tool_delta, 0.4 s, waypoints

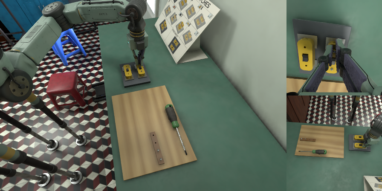R -33 497 575, -1 100 -1, 94 1 35, 6. Camera 552, -2 81 59, 100 2 0

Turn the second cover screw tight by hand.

R500498501500500465515
